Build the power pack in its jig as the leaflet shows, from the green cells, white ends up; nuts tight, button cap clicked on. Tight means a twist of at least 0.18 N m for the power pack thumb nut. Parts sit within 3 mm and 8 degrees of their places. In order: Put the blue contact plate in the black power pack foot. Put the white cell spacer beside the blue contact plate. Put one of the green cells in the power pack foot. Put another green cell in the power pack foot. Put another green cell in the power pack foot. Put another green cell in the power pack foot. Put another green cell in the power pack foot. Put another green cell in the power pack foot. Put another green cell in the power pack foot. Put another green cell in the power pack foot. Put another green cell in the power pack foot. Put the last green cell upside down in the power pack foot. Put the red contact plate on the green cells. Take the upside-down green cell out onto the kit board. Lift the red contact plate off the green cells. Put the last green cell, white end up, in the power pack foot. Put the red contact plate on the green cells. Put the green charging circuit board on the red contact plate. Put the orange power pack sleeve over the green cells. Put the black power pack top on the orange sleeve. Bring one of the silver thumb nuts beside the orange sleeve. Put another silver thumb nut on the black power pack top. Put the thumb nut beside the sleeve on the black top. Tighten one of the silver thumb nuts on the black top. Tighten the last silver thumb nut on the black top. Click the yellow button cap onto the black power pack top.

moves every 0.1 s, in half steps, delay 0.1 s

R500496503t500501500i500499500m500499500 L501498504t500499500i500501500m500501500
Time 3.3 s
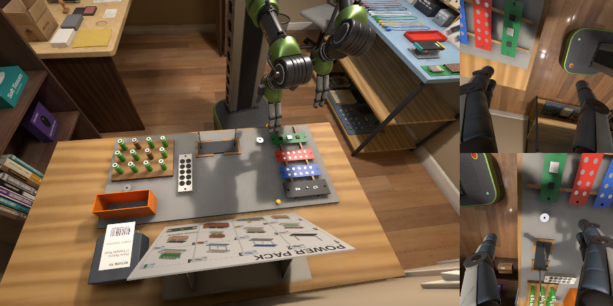C557 R534637380500600500531500405126t500425646i512574647m488574647e514551441 L574626402500600500469500595126t500575645i512426647m488426647e590546468

R497498500499492499500t500509500i500491500m500491500 L506498500497504503500t500491500i500509500m500509500
R493500490496480499500t500512500i500488500m500488500 L514496491493510504500t500488500i500512500m500512500
R484502484492466497500t500511500i500489500m500489500 L524496482486520509500t500489500i500511500m500511500
R476500479492456497500t500510499i500490499m500490499 L537496472477530511500t500489500i500511500m500511500
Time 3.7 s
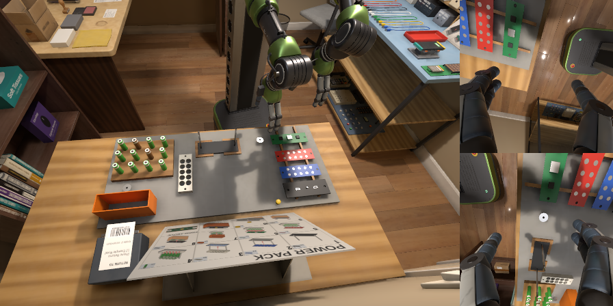C557 R533637379501600499537499407111t500435646i512563647m488563647e514551441 L575626401499600498472501596112t500565646i512436647m488436647e590546468

R460496478493448496500t500511500i500489500m500489500 L545496466472542514500t500489500i500511500m500511500
R443490475494442497500t500511500i500489500m500489500 L554494463466552517500t500489500i500511500m500511500
R421484478496436499500t500512500i500488500m500488500 L555496467465562519500t500489500i500511500m500511500
R402480479496432499500t500511500i500489500m500489500 L554498474465568519500t500489500i500511500m500511500
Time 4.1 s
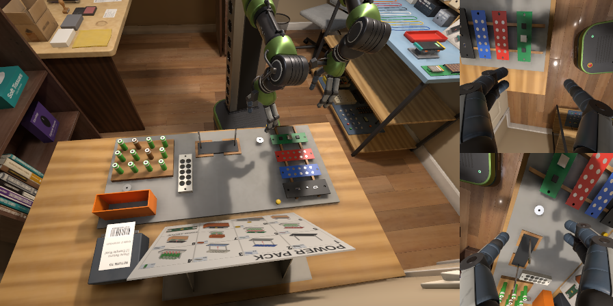C557 R527637374504600496562494422086t500448646i512551647m488551647e513552442 L582626394488598484494515599087t500553646i512449647m488449647e594549470

R385474485497428500500t500511500i500489500m500489500 L548500486465572516500t500489500i500511500m500511500
R373468492499426501500t500501500i500499500m500499500 L541500496468574513500t500489500i500511500m500511500
R363460502500422503500t500509499i500493499m500493499 L535504507468576510500t500497500i500502500m500502500
R359452512500420503500t500504500i500496500m500496500 L533506515470578507500t500487498i500510499m500510499
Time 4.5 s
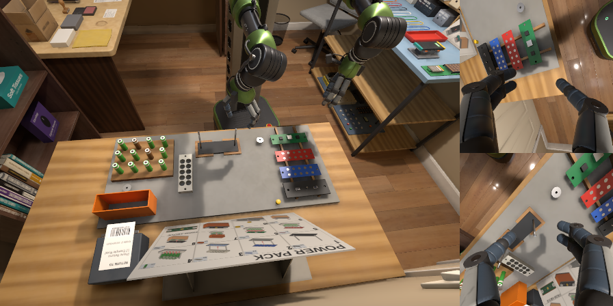C557 R508633371507600497588493453068t500457646i512542647m488542647e505558448 L589626391470592474531535589061t500540646i512461647m488461647e599554475

R356446523500420503500t500505500i500495500m500495500 L528510525472582506500t500497499i500502499m500502499
R359442534500420506500t500509499i500493500m500493500 L526510534473584504500t500486497i500511498m500511498
R367438546499420507500t500518496i500486498m500486498 L523512542473586502500t500502500i500501500m500501500
R379434554499420507500t500499500i500499500m500499500 L523512548476586499500t500503501
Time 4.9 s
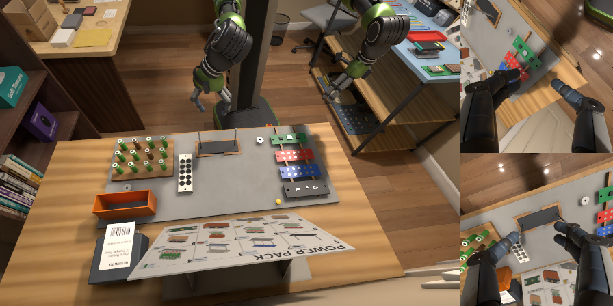C557 R485624374507600500600493497051t500466645i512534647m488534647e496566459 L593627395455586477564549559045t500530644i512468646m488468646e602559482

R393432563499422507500i500504500m500504500 L523514551477588494500i500497501m500497501
R405430567499424507500i500507501m500507501 L523514554477590492500
R425434570497428506500 L523514554477592489500
R441436568497432506500 L526514554477592486500
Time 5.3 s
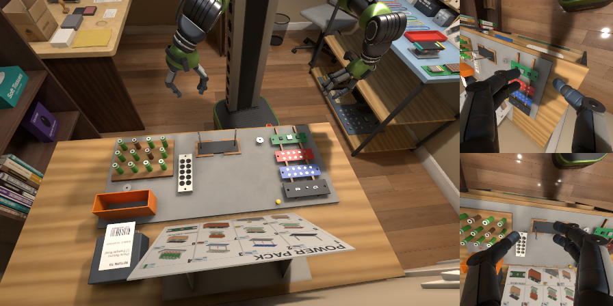C557 R467614384503600501592497540054t500464645i512535646m488535646e491573473 L597630403449586491584552514051t500535645i512466646m488466646e603565491

R459442564497436506500 L530512549477590483500
R472450557499440504500 L533510547479590479500
R487460544497446503500 L537504539477590475500
R497472531499452501500 L538498532476590470500
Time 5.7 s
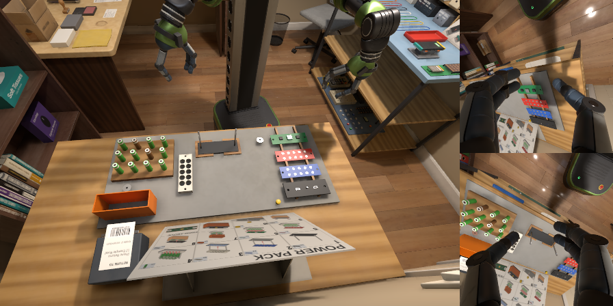C557 R460605393501600500572499570055t500463645i512536647m488536647e490576485 L601632411457590505583542464052t500535646i512466646m488466646e602570500

R504482518499464501500 L541492524476588468500
L544484515474586463500
L544478507476580462500
L541474498477568463500
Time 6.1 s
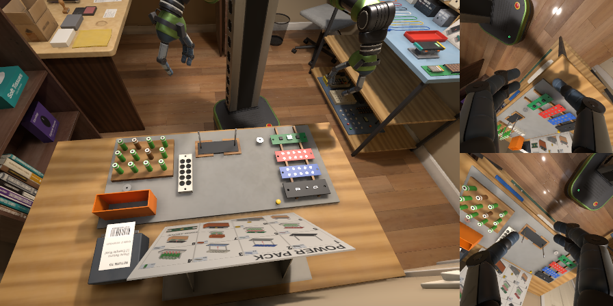C557 R460602396500600500557500582055t500463645i512536647m488536647e490577489 L608631415478597508560520423052t500535646i512466646m488466646e602573509

L534474494480554469500
L525476494483540475500
L518482496489526483500
L510488499493514490500
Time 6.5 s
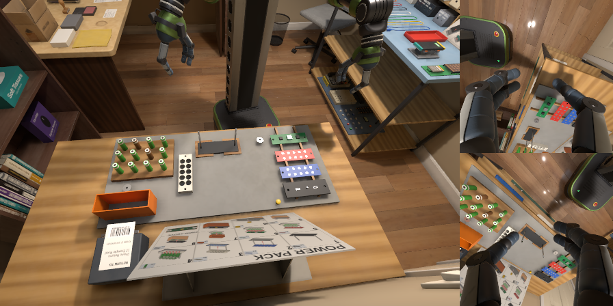C557 R460602396500600500557500582055t500463645i512536647m488536647e490577489 L614627413496600502537504407052t500535646i512466646m488466646e601575515

hold
L501498501
hold
hold
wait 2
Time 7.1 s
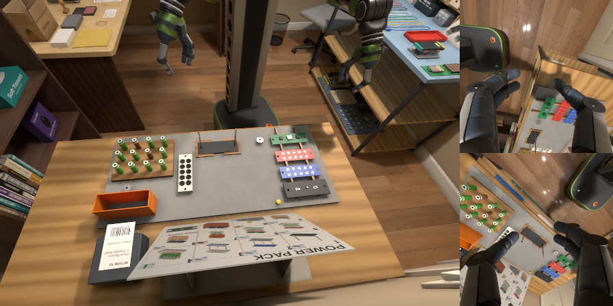C557 R460602396500600500557500582055t500463645i512536647m488536647e490577489 L615626413500600500532500405052t500535646i512466646m488466646e601575516

R501496504 L500498506
hold
hold
R501498504
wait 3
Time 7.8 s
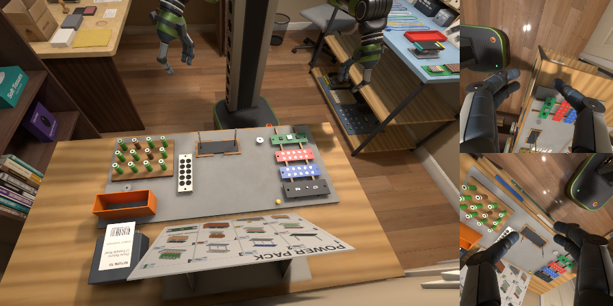C557 R460601396500600500557500582055t500463645i512536647m488536647e490577489 L615626413500600500532500405052t500535646i512466646m488466646e601575516

R500498503 B503498499
B511493495
B521487489
B531480484
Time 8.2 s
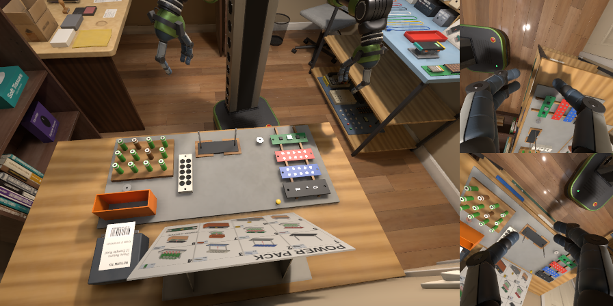C557 R458601395500600499558501582055t500463645i512536647m488536647e489577488 L614626411500600499531499405052t500535646i512466646m488466646e600575514

B540474480
R494506492501500499500 B548469477
B552467474
B554465473
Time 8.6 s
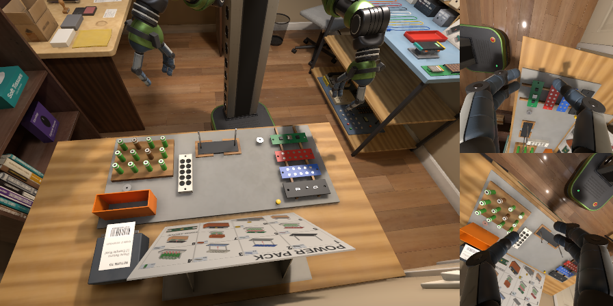C557 R444601379500600500563500578055t500463645i512536647m488536647e482577473 L600626385500600500525500403052t500535646i512466646m488466646e594575493

B554465473
B551466474
B547470476
R503496506 B541474480
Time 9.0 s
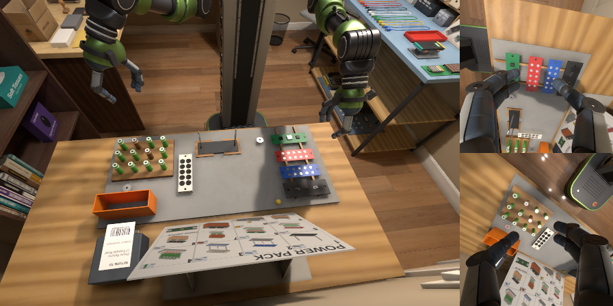C557 R425602362500600500568500573055t500463645i512536647m488536647e470577452 L580626356500600500517500402052t500535646i512466646m488466646e583575463

B533479484
L506498506 B522485488
B512493494
hold
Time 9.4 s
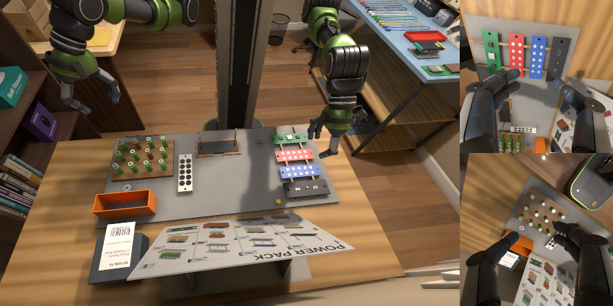C557 R413602352500600500572500570055t500463645i512536647m488536647e461577440 L568626339500600500513500401052t500535646i512466646m488466646e575575445

hold
hold
hold
hold
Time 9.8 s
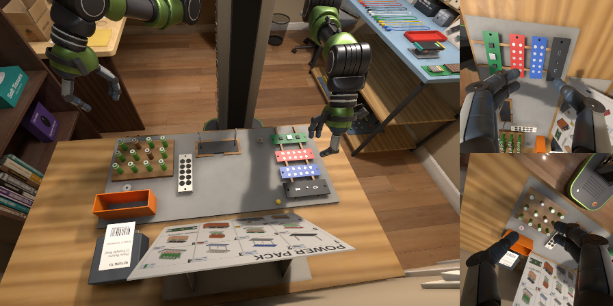C557 R414601354500600499571500570055t500463645i512536647m488536647e461577439 L570626341500600499513499401052t500535646i512466646m488466646e575575444

hold
hold
hold
hold
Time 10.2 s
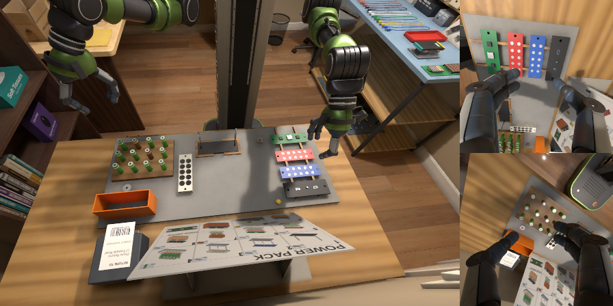C557 R413602352500600500571500570055t500463645i512536647m488536647e460577438 L569626339500600500513500401052t500535646i512466646m488466646e574575444

hold
hold
hold
hold
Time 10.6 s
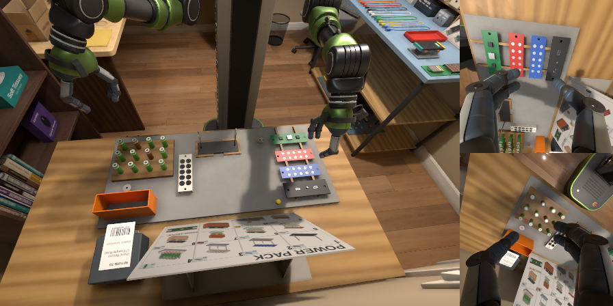C557 R414601353500600500571500570055t500463645i512536647m488536647e461577438 L569626340500600500513500401052t500535646i512466646m488466646e574575444

R500502503 L500504503
R501512504e500514500 L500514503e499514499
R501530504e499532499 L501530504e500532497
R503548503e499548499 L503546503e500548497
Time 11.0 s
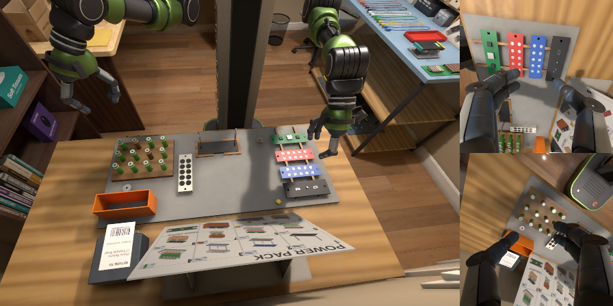C557 R414603353500600500571500570055t500463645i512536647m488536647e461577438 L569627340500600500513500401052t500535646i512466646m488466646e574575444

R501562501e500556500 L501562501e500554497
R501564501e501556501 L501564501e500556497
R501562501e501556501 L501564501e499556499
R500556503e500556500 L500558503e500556500
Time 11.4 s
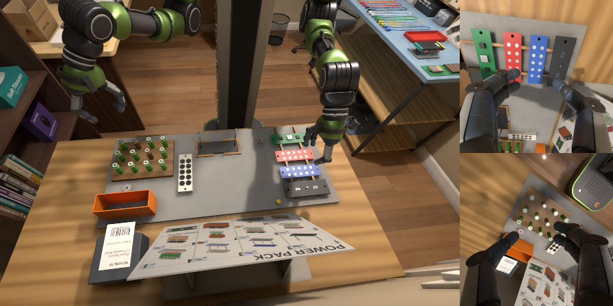C557 R414613353500600500571500570055t500463645i512536647m488536647e461585439 L569637340500600500513500401052t500535646i512466646m488466646e574584444

R500552503e499556499 L500554503e499556499
R500552503e499556499 L500554503e500556497
R501552501e500556497 L501552501e500556497
R501554501e499556499 L501554501e500556497
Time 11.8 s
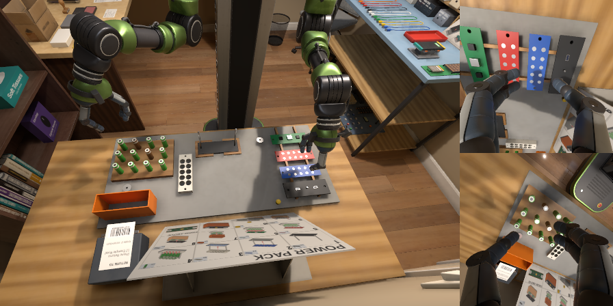C557 R414622353500600500571500570055t500463645i512536647m488536647e461594439 L569647340500600500513500401052t500535646i512466646m488466646e574593444

R501554501e499556499 L501552501e500556497
R501546501e499556496 L501546501e500556497
R500534503e497548494 L501534501e500548497
hold
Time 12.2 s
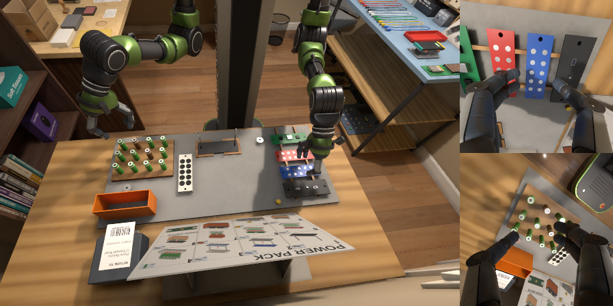C557 R414631353500600500571500570055t500463645i512536647m488536647e461604439 L569655340500600500513500401052t500535646i512466646m488466646e574602444

hold
hold
R503500503
hold
L500500503
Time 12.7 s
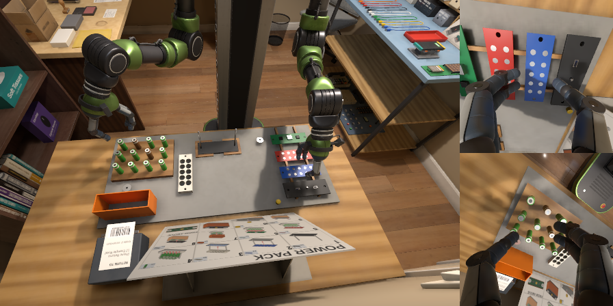C557 R414632353500600500571500570055t500463645i512536647m488536647e460607438 L569657340500600500513500401052t500535646i512466646m488466646e574606444

hold
L499512501501500501500
L494530500504502501500
L493540499
L494540500
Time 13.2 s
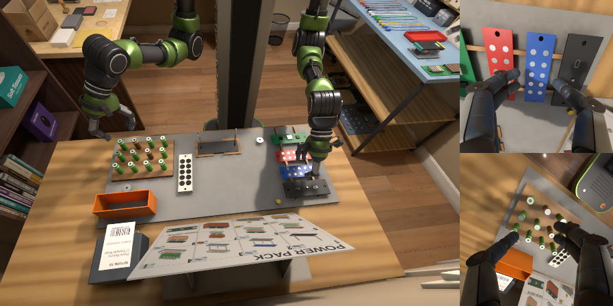C557 R414632353500600500571500570055t500463645i512536647m488536647e461607438 L569658340499600501513501401052t500535646i512466646m488466646e574606443

L497528500
Lt500502500i500498500m500498500
L501506501
L501500499t500499500i500500501m500500501
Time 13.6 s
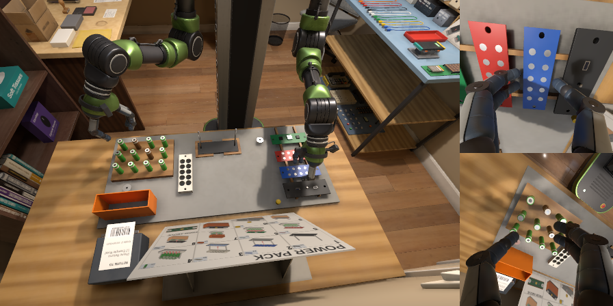C557 R414632353500600500571500570055t500463645i512536647m488536647e461607438 L568664340499600502512502401052t500535646i512466646m488466646e574606442

L503502500t500499500i500501500m500501500
L501502501
L501506504
L500508506
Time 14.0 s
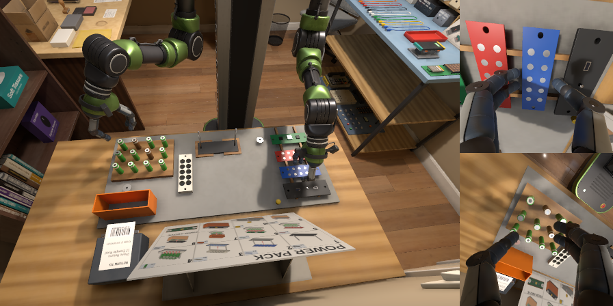C557 R414632353500600500571500570055t500463645i512536647m488536647e461607438 L568664339499600502512502401052t500535645i512466647m488466647e574605442

L500508503
hold
hold
L501500501
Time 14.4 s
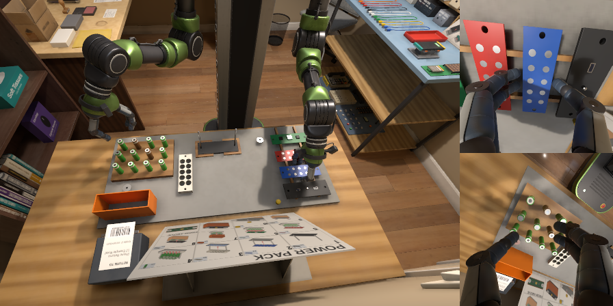C557 R414632353500600500571500570055t500463645i512536647m488536647e461607438 L568666340499600502512502401052t500535645i512466647m488466647e574606442

Lt500498500i500502500m500502500
Lt500495500i500505500m500505500
hold
Lt500495500i500505500m500505500
Lt500497499i500502499m500502499
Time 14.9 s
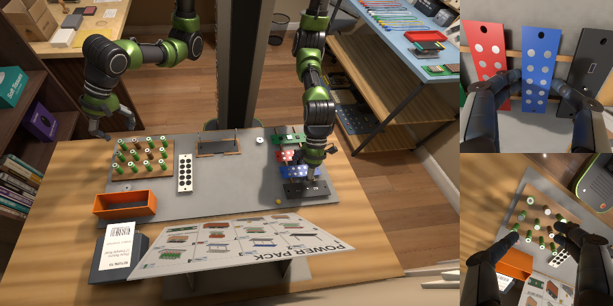C557 R414632353500600500571500570055t500463645i512536647m488536647e461607438 L568666340499600502512502401045t500532646i512470647m488470647e574606442

Lt500495499i500503499m500503499
hold
Lt500494499i500505500m500505500
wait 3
L501480501
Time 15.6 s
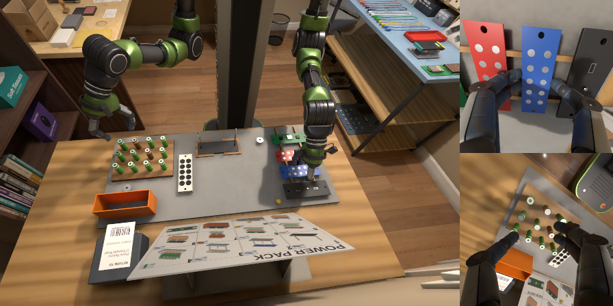C557 R414632353500600500571500570055t500463645i512536647m488536647e461607438 L568666340499600502512502401044t500531645i512470647m488470647e574606442

L501456501
L499418501
L494390506
L475376511
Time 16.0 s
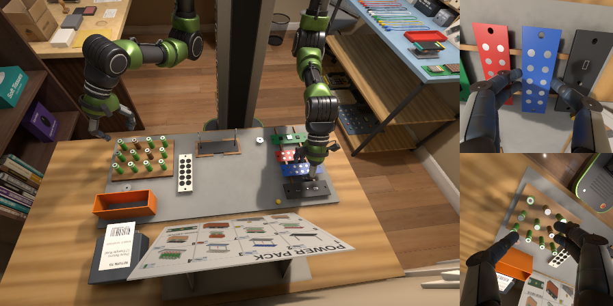C557 R414632353500600500571500570055t500463645i512536647m488536647e461607438 L568662340499600502512502401044t500531645i512470647m488470647e574606443

L452380520
L419408530
L395438537
L377466544
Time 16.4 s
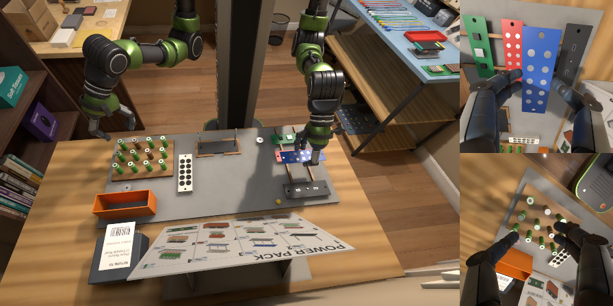C557 R414632353500600500571500570055t500463645i512536647m488536647e461607438 L561641342499600501512501401044t500531645i512470647m488470647e573605442

L370484546
L367492549501500501500
L367498549
L367498549
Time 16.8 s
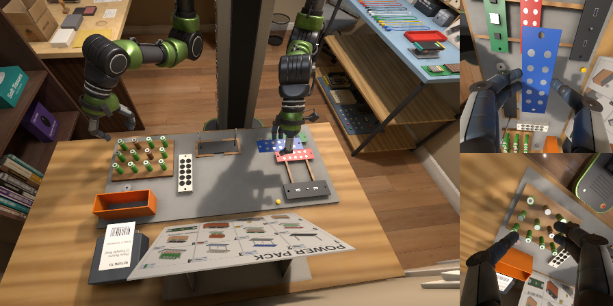C557 R414632353500600500571500570055t500463645i512536647m488536647e461607438 L540637349500600501512501401044t500531645i512470647m488470647e568605443

L367498549
L367496546
L367496546
L369498547
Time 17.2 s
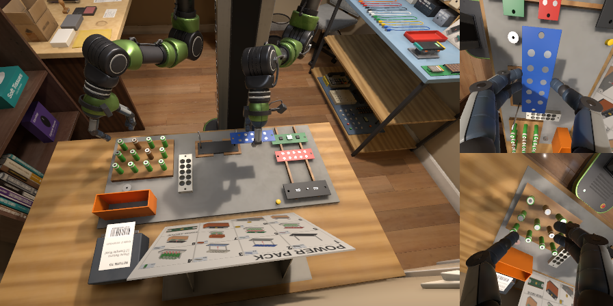C557 R414632353500600500571500570055t500463645i512536647m488536647e461607438 L518637356499600502512502401044t500531645i512470647m488470647e562604443

L374498547
L395502540
L424506529
L456508519
